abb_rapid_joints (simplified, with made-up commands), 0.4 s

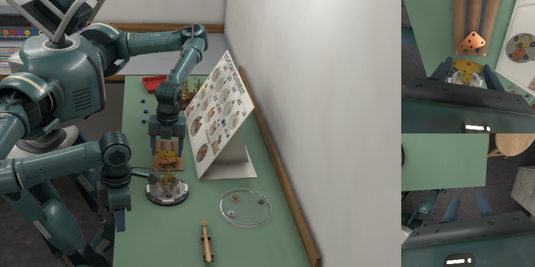R joints 95 75 -84 110 -85 100 1, 400 -369 141, 0 0 -100, 56 -83 0, 40. L joints 101 19 -102 110 98 -79 15, 367 16 79, -1 0 -100, 96 27 -1, 71. Torso joints 332. Base. Camera 808 -1096 935, -24 80 -55, 95 32 5
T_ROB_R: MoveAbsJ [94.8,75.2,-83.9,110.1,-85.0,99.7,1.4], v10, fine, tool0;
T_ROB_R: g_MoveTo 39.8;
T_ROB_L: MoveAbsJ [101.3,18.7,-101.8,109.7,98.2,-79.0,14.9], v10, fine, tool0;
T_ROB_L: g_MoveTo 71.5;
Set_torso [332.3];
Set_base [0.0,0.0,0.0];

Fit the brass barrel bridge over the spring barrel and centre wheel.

T_ROB_L: MoveAbsJ [99.2,7.3,-100.0,94.9,98.6,-80.3,12.5], v200, fine, tool0;
T_ROB_L: g_MoveTo 59.6;
Set_base [0.2,-0.2,0.0];
